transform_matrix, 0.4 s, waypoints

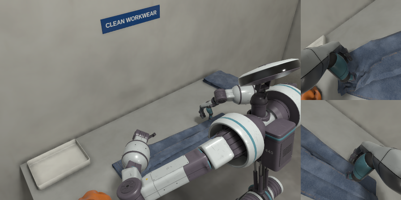R 555 -255 916, -14 0 -99, 99 2 -14, 42, tips 22 26 153, 30 89 154, 6 90 154. L 570 374 902, -17 -1 -99, -98 -10 17, 51, tips 21 -22 153, 30 -94 154, 6 -93 154. Base. Camera -425 934 2176, 67 -46 -58, -59 -80 -4
right matrix: -0.016 0.990 -0.140 0.555 1.000 0.016 0.002 -0.255 0.004 -0.140 -0.990 0.916; gripper: 0.042; thumb: 0.022 0.026 0.153; index: 0.030 0.089 0.154; middle: 0.006 0.090 0.154
left matrix: 0.098 -0.980 -0.171 0.570 -0.995 -0.099 -0.006 0.374 -0.011 0.170 -0.985 0.902; gripper: 0.051; thumb: 0.021 -0.022 0.153; index: 0.030 -0.094 0.154; middle: 0.006 -0.093 0.154
base: 0.000 0.000 0.000

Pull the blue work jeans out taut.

right matrix: -0.013 0.999 -0.037 0.572 1.000 0.013 0.005 -0.417 0.005 -0.037 -0.999 0.900; thumb: 0.022 0.027 0.153; middle: 0.006 0.089 0.154
left matrix: 0.035 -0.998 -0.044 0.637 -0.999 -0.034 -0.009 0.430 0.008 0.045 -0.999 0.890; thumb: 0.022 -0.023 0.153; index: 0.030 -0.094 0.155; middle: 0.006 -0.094 0.155
